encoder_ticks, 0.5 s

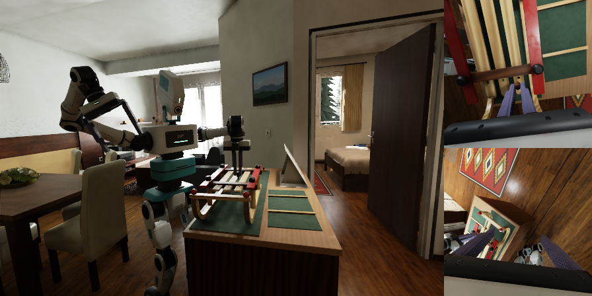R joints -4 114 32 81 -50 100 -129, 407 -435 445, 26 32 -91, -60 -69 -42, 128. L joints 97 8 -83 59 -88 100 -11, 556 46 233, 0 -1 -100, 89 47 0, 14. Torso joints 395. Base. Camera 1198 -723 504, -69 71 -14, 72 69 -5
1999,3343,2408,2972,1480,3187,583,128,3146,2143,1107,2724,1043,3188,1928,14,395,0,0,2048

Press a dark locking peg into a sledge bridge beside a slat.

2000,3343,2408,2973,1480,3187,583,128,3116,2158,1094,2746,1028,3158,1930,0,395,0,0,2048
